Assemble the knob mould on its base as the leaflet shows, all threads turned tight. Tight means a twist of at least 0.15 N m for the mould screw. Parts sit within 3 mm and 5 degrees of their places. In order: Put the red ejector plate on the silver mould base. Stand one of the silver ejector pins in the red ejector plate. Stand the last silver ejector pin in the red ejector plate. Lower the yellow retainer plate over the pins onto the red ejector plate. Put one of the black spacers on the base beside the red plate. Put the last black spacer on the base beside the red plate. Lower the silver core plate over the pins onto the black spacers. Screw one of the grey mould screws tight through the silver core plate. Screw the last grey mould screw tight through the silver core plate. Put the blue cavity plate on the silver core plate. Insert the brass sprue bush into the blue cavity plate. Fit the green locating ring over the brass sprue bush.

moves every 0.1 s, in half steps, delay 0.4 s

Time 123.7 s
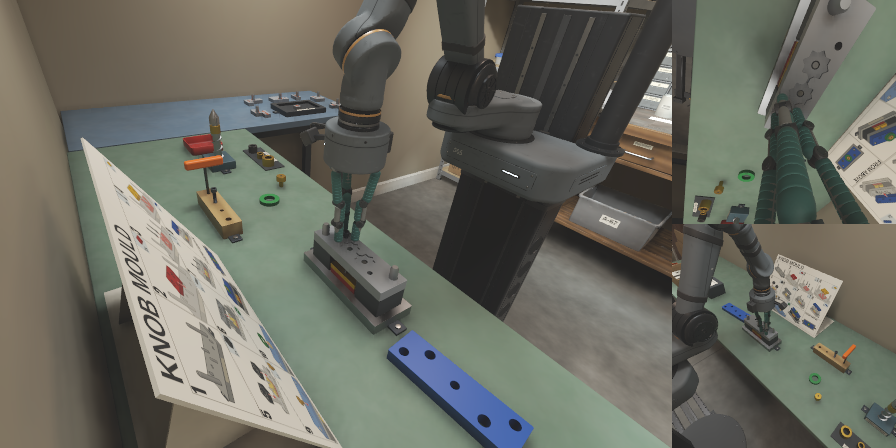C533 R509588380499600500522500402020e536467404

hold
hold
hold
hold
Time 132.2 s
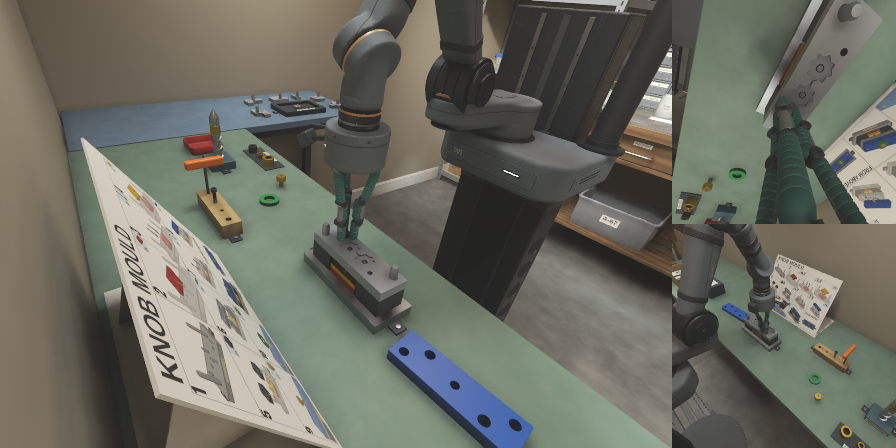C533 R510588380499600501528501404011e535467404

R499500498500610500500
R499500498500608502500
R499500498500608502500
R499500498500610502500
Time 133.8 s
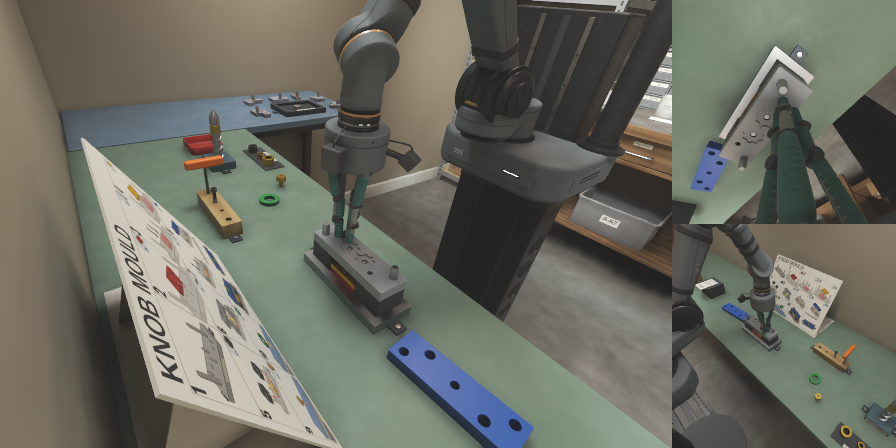C533 R510588380500600501468499595011e541468397

R499498498500610502500
R499498498500610502500
R499498498500608502500
R499498498500608502500
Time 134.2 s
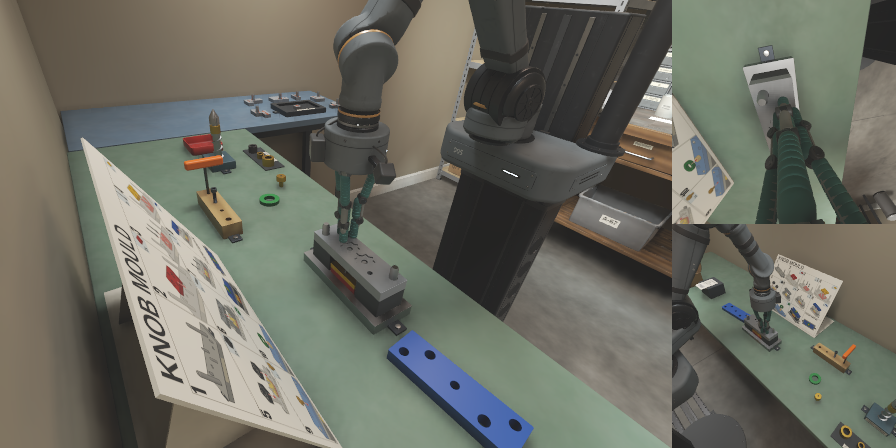C533 R510588380500600501546499589011e543468395

R499498498500608502500
R499498498500608502500
R499498498500602502510
R499498498500564502509
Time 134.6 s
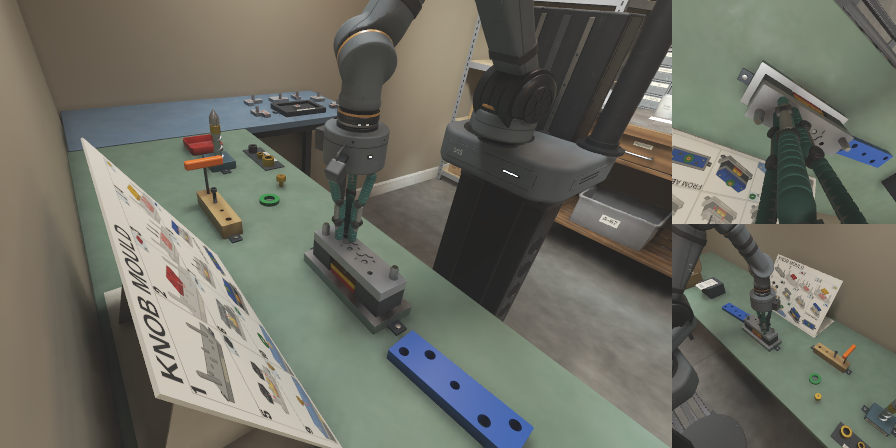C533 R510588380500600501596500529011e544469395

hold
hold
R500500500500492500500
R502500500500456500500
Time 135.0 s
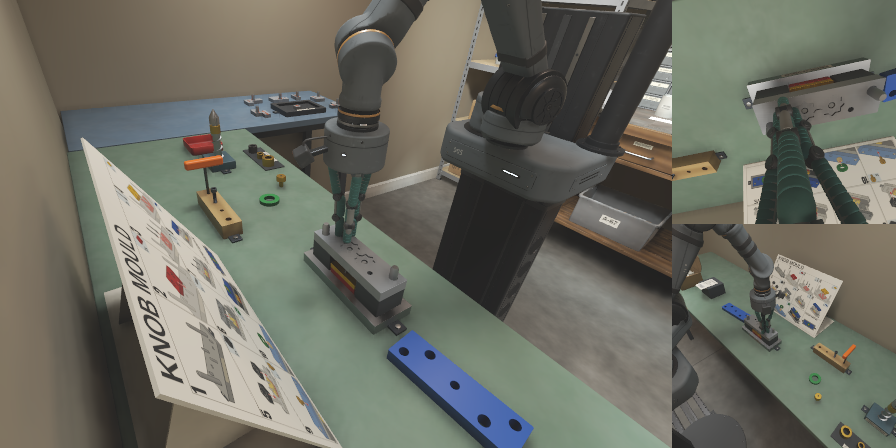C533 R509588380500600500588500453012e546470394

R500500500500416498500
R500500500500396498500
R500502500500392500500
R502500500500390500500
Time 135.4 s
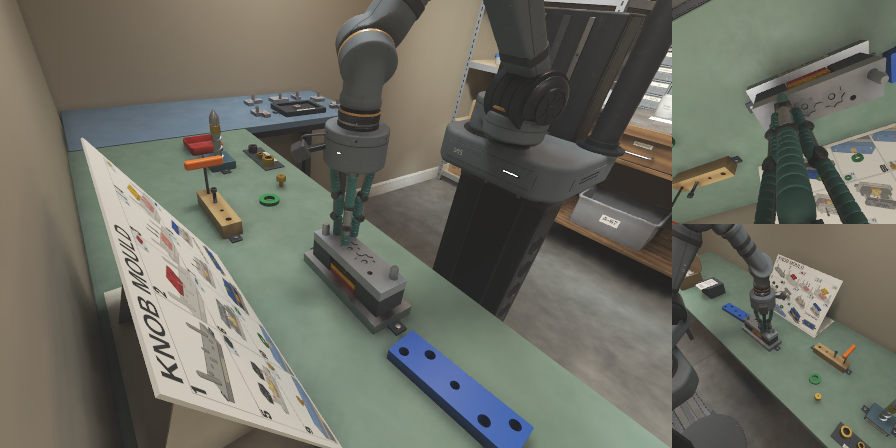C533 R509588380499600500584501446020e546470394

R502500500500392498500
R498500500500392498500
R498500501500392500500
R501500502500392500500
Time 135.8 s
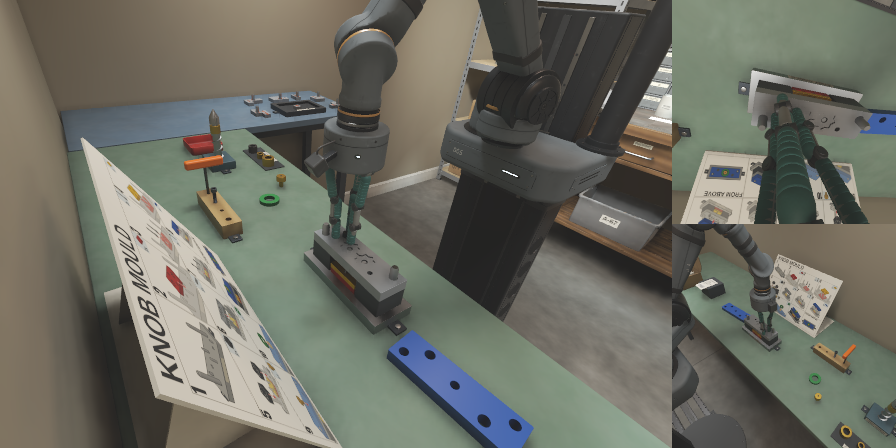C533 R509588380499600500599501512020e545469394

R502500500500392498500
R500500500500392498500
R498500500500392498500
R500500500499392498500
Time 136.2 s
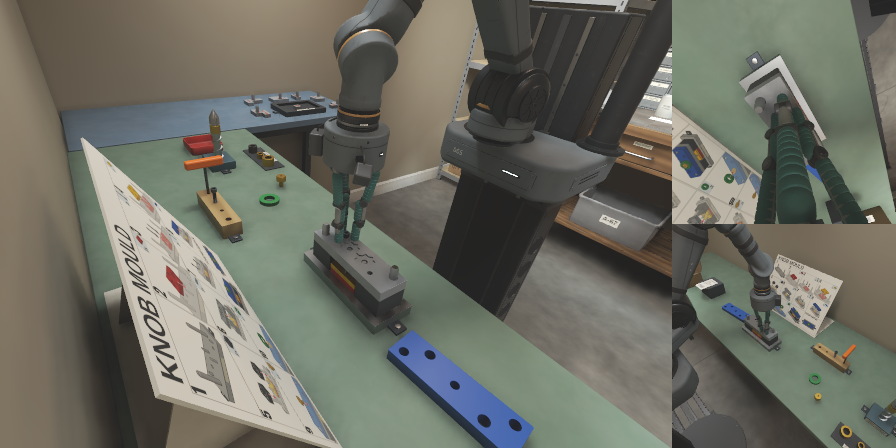C533 R509588380499600501560500580020e543468395

R502500500499392498500
R500500500500392500500
R500500500500390500500
R500502500500390498500
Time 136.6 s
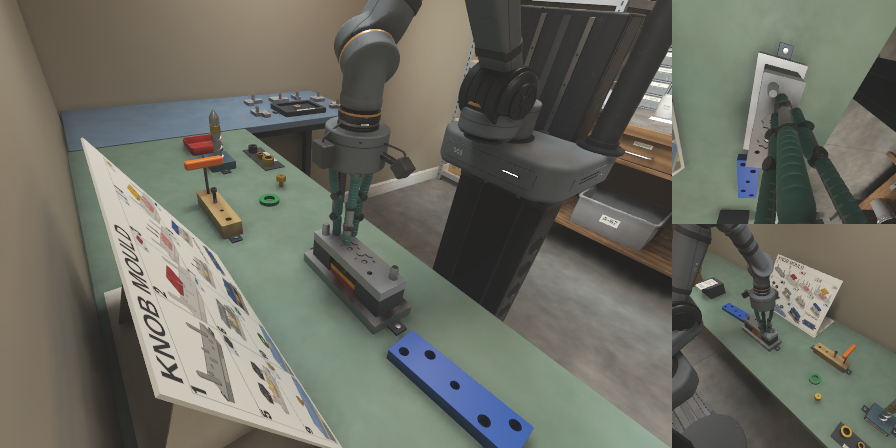C533 R509588380499600501484499599020e542468396

R500500500500392498500
R500500500500392498500
R500500500500392498500e497500503
R500500500500392498500
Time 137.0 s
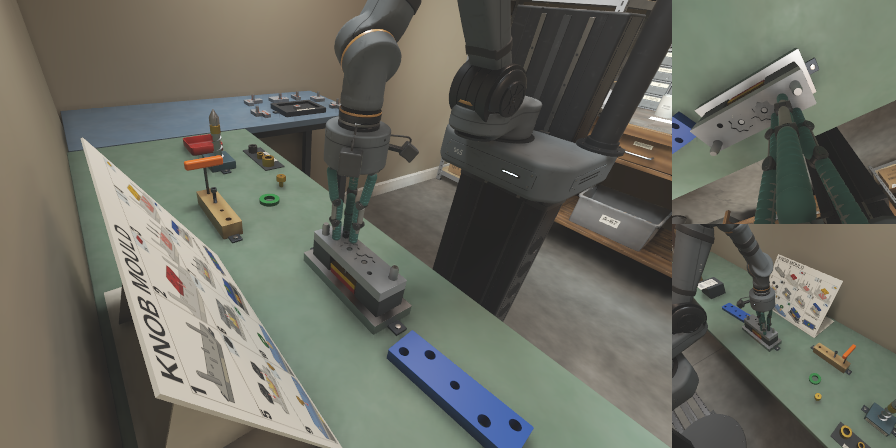C533 R509588380499600501418499557020e540467398

R500500498500392500500
R500500500498392500500
R500500502500392498500
R500500502500392498500
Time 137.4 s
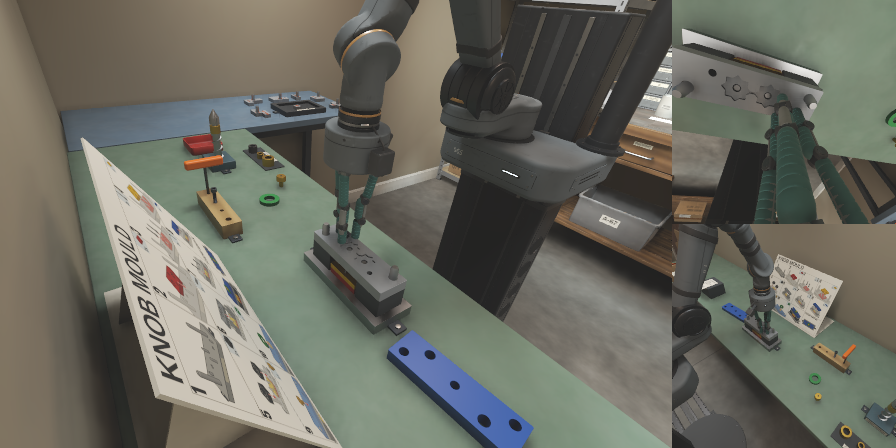C533 R509588380499600501402500480020e539467400

R500500500500392498500
R498500500500392500500
R498500500498398500500
R500500500498436500500
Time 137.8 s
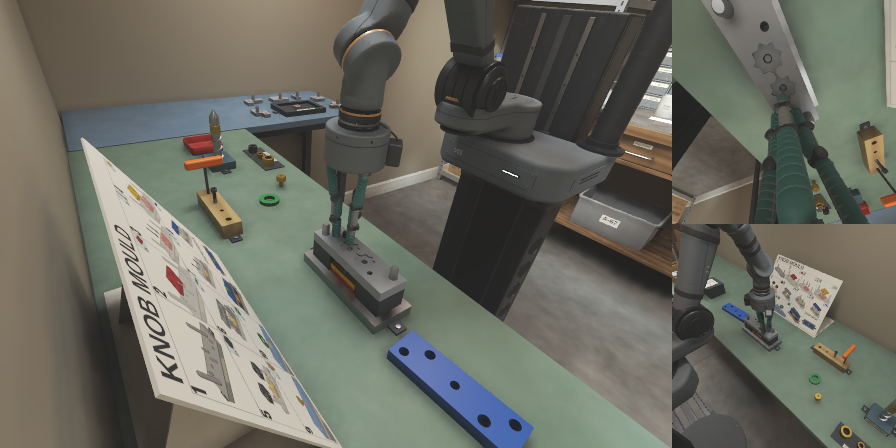C533 R510588380499600501446500416020e537467401

hold
R500500500500498500500
R500500498500500500480
hold
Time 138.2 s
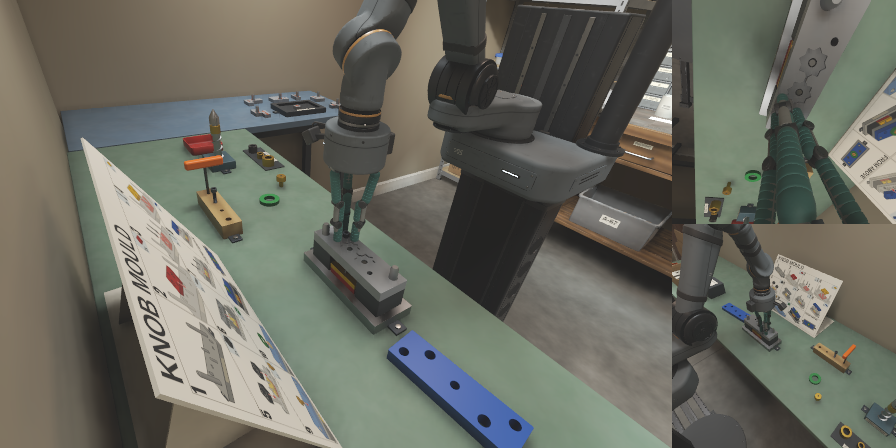C533 R509588380499600500521501402020e536467404

hold
hold
hold
R500500500
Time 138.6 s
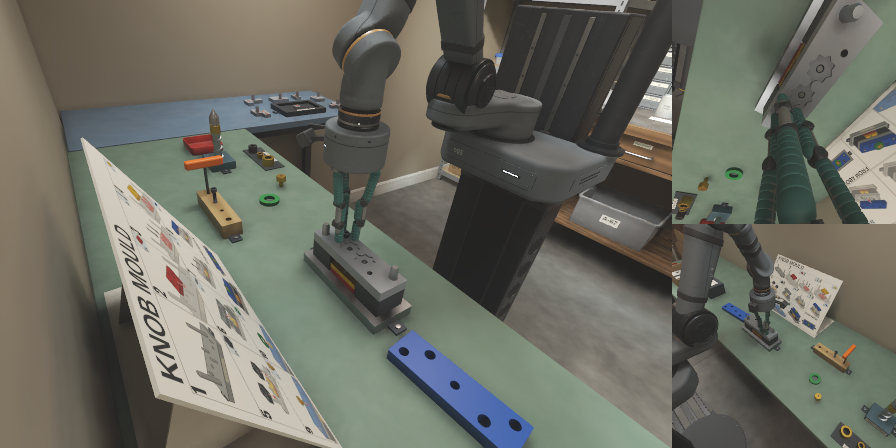C533 R509588380499600500531500405019e536467404

hold
R499500498500500500500
hold
hold
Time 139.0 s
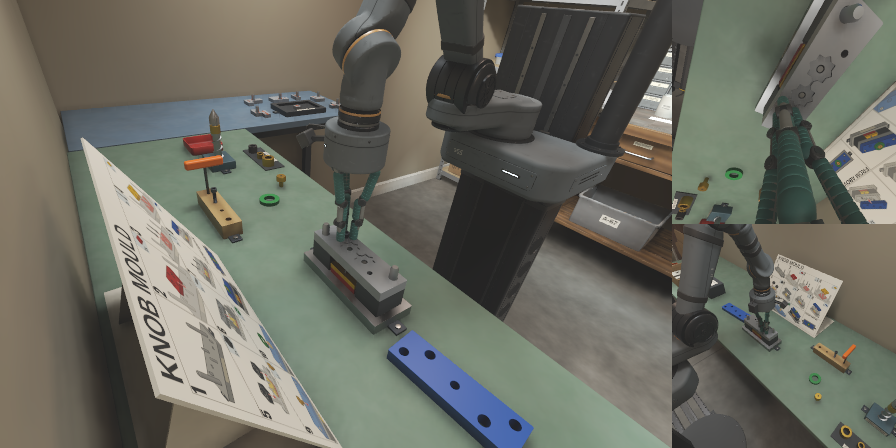C533 R510588380499600500531500405012e536467404

R499500498500544500500
R499500498500590500500
R499500498500608502500
R499500498500610502500
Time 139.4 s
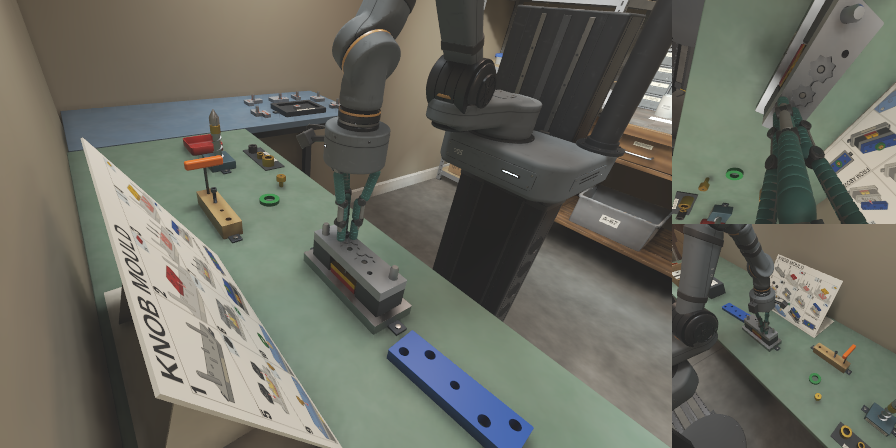C533 R510588380500600500531500405011e536467404

R499500498500610502500
R499500498500610500500
R499500498500610500500
R499500498500610502500
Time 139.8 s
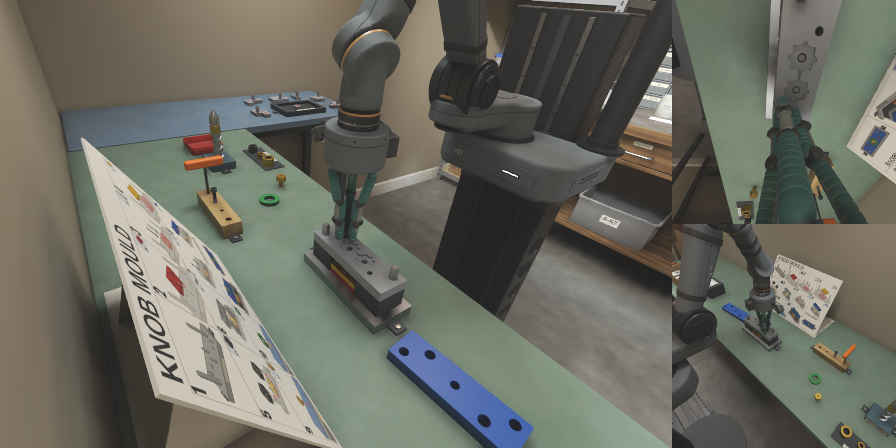C533 R510588380500600500480500402011e536467403

R499500498500610502500
R499500498500610502500e512500484
R499500498500612502500
R499500498500610502500
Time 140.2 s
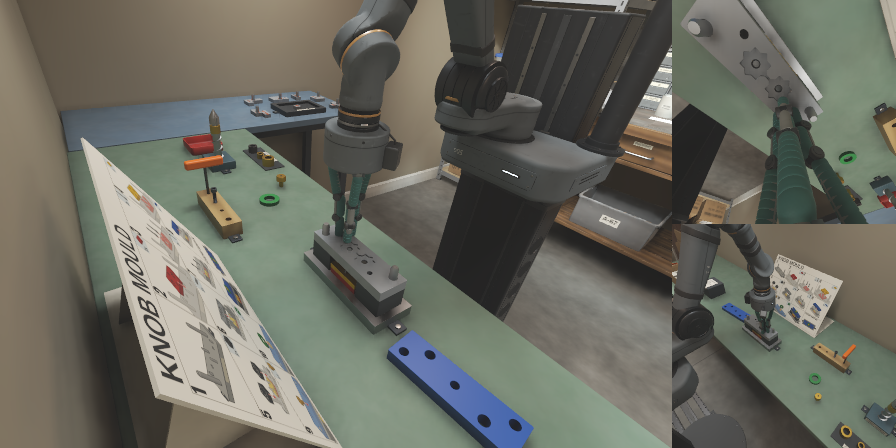C533 R510588380500600501416500446011e537467401

R499500498500610502500
R499498498500610502500
R499498498500610502500
R499498498500610502500
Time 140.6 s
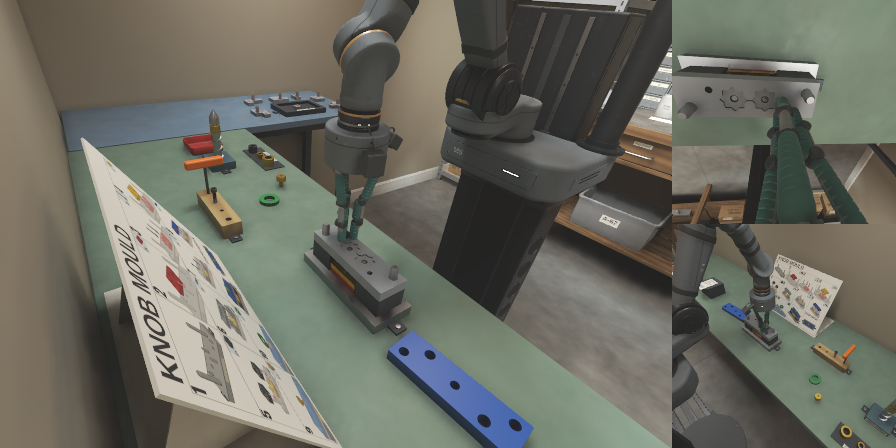C533 R510588380500600501403499524011e539467398

R499498498500610502500
R499498498500610502500
R499498498500610502500
R499498498501610502500
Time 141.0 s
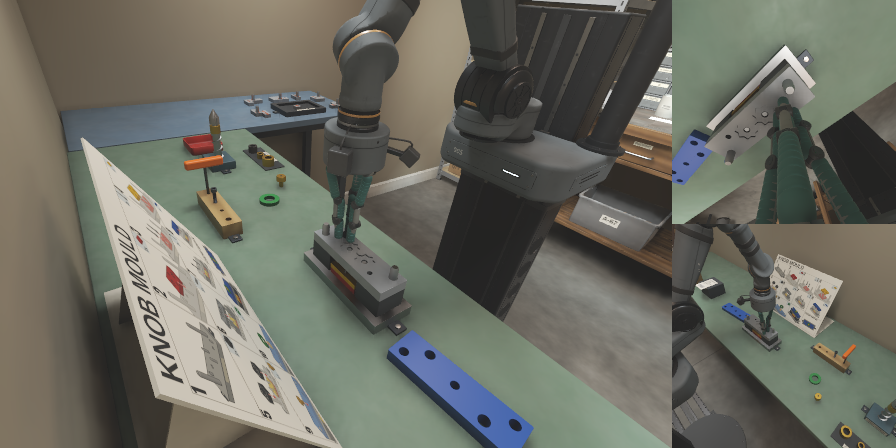C533 R510588380500600501450499587011e541468397

R499498498501610502500
R499498498500610502500
R499498498500610502500
R499498498501610502500
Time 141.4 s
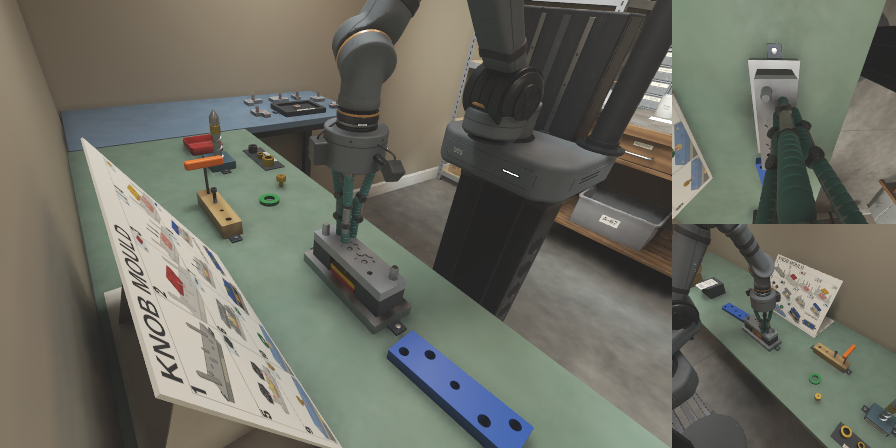C533 R510588380501600500528499596011e542468396

R499498498501610502500
R499498498500610502500
R499498498500610502500
R499498498500602502510
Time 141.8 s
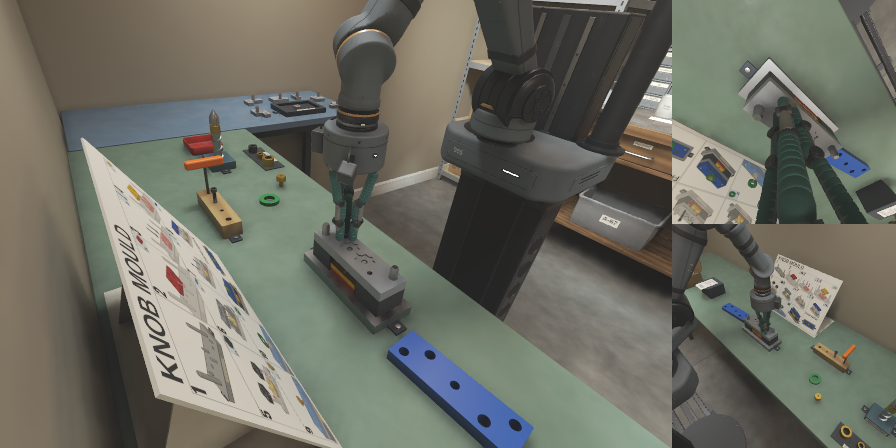C533 R510588380501600500589499546011e544469395

R499498498500564502508
hold
R500500500502504500500
R502500500502494500500
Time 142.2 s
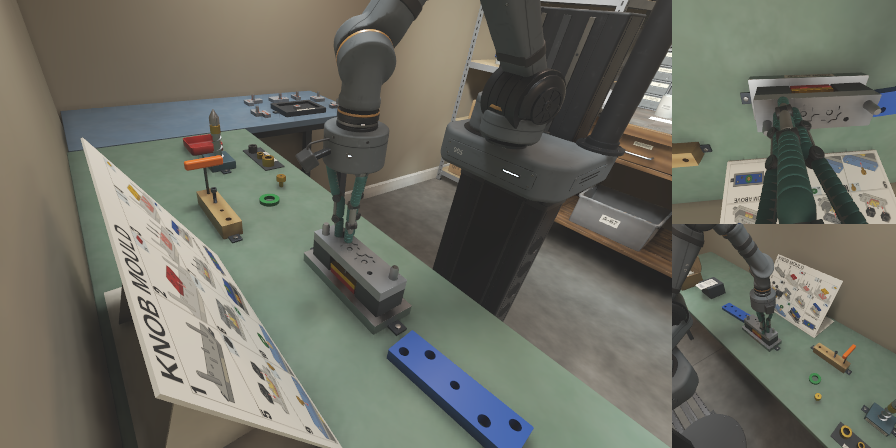C533 R510588380500600500595500468011e546470394

R502500499500456500500
R500500500500414500500
R498500501500394498500
R500500500500392498500
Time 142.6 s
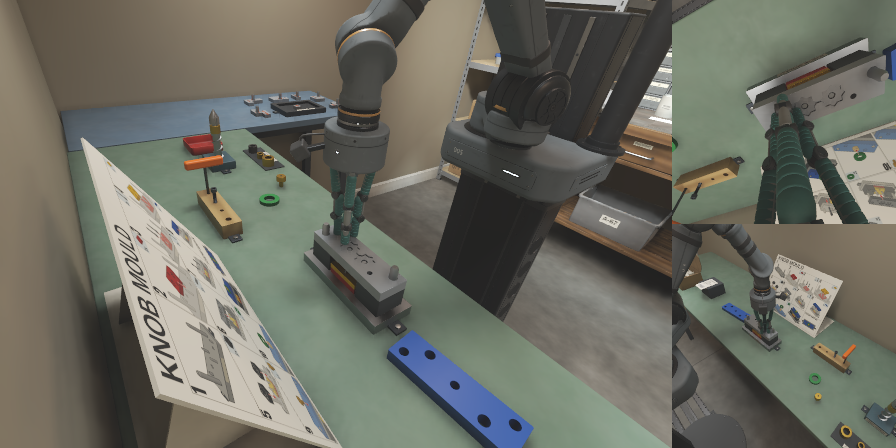C533 R509588380499600500582501442019e547470394

R500502500500392498500
R500500500498392500500
R502500500499392498500
R500500500500392500500
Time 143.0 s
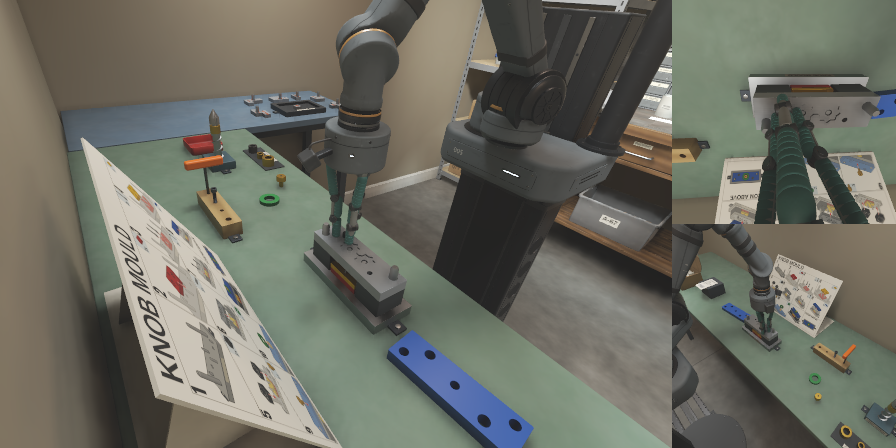C533 R509588380499600501600501491019e546470394

R500500500500392500500
R500500500500392498500
R500500502500392498500
R500500502500392498500
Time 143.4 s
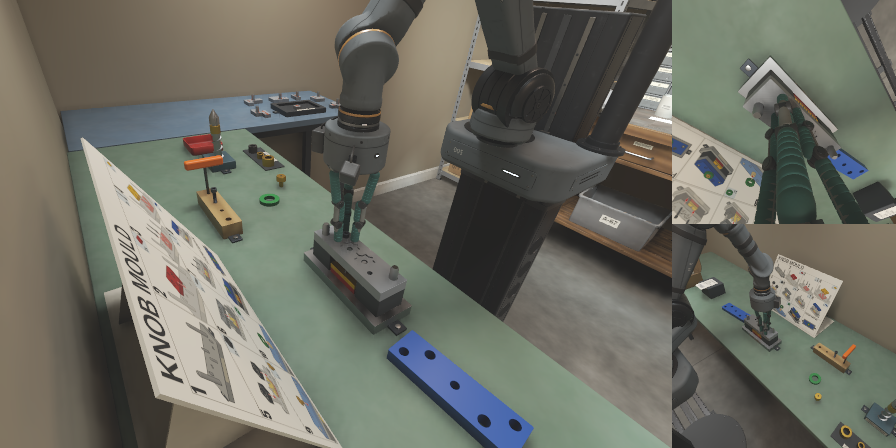C533 R509588380500600501576500565019e544469395

R500500500500392498500
R500500500500392498500
R500500500499392498500
R500500500499392498500
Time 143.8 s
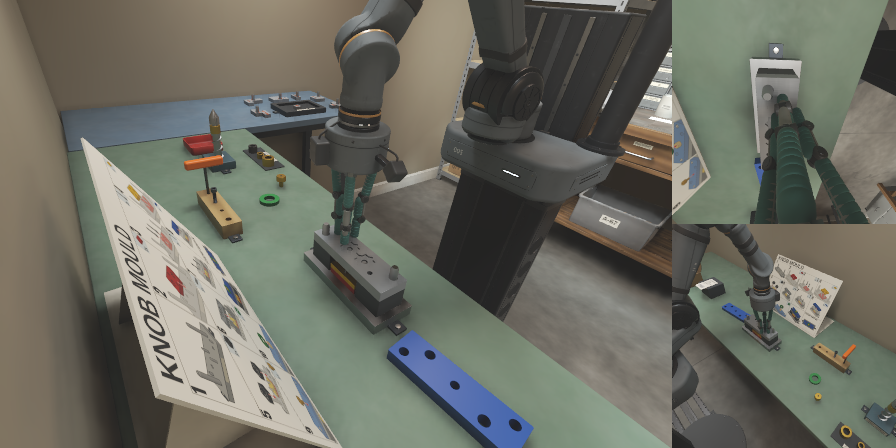C533 R509588380499600501506499600019e542468396

R500500500500392500500
R500500500500392500500
R500500500500392498500
R498500500500392498500
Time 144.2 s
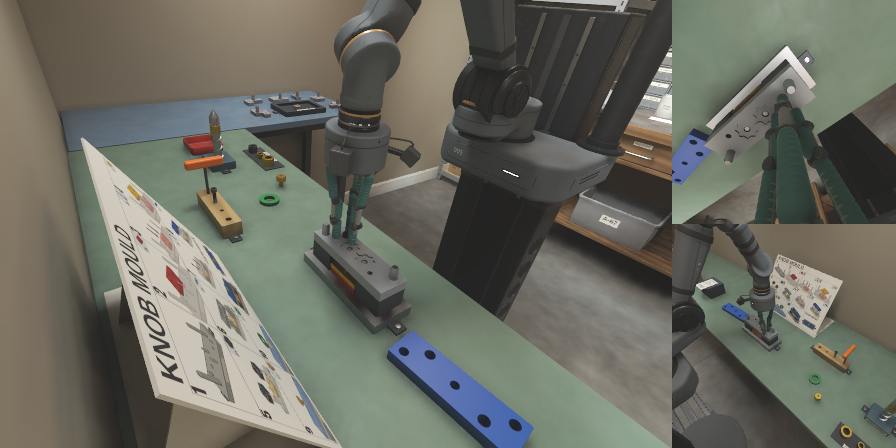C533 R510588380499600501433499574019e540467397

R498500500500392498500
R500500500500392498500
R500500500500392498500
R500500500498392500500
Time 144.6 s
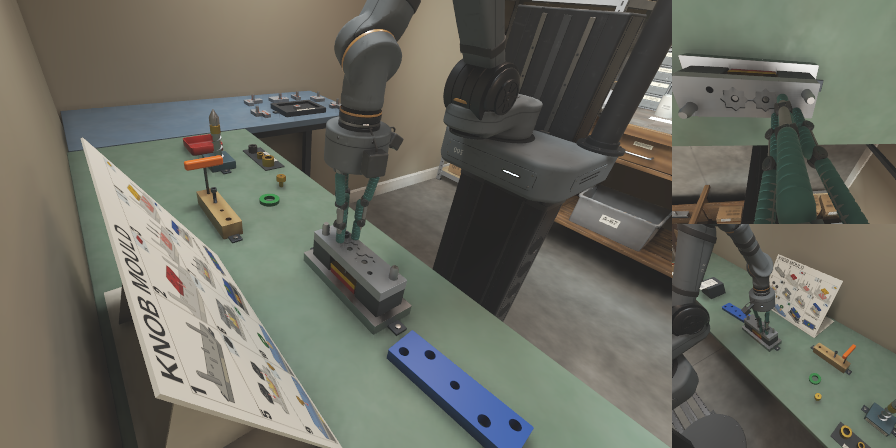C533 R510588380499600501400499503019e539467399

R500500500498392500500
R500500502500392498500e497500503
R500500500500390498500
R500500498500398500500
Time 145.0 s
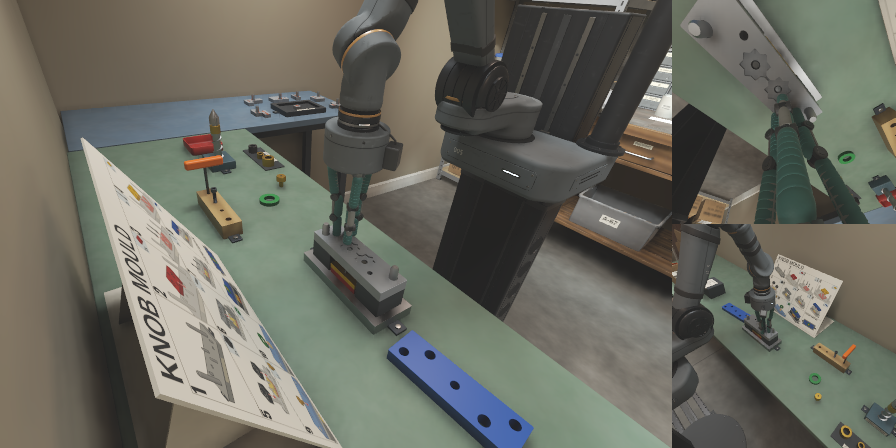C533 R509588380499600501428500430019e537467401

R500500500500436500500
hold
hold
R500502500500500500480
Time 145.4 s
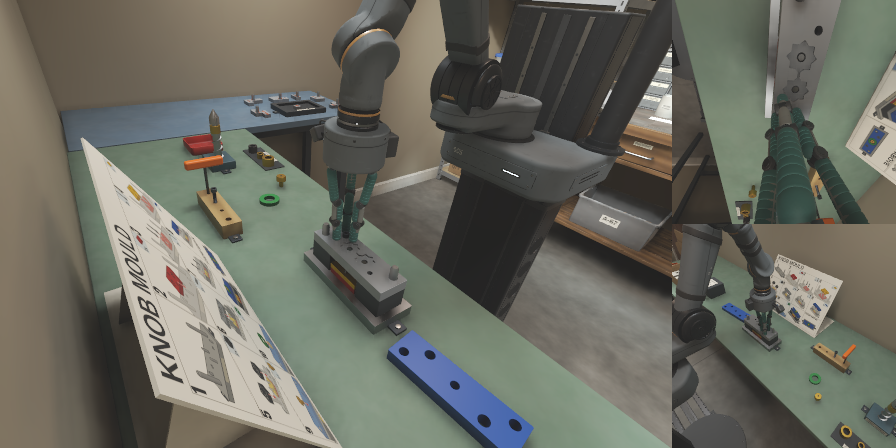C533 R509588380500600500501500400019e536467403

hold
hold
R500500500
hold
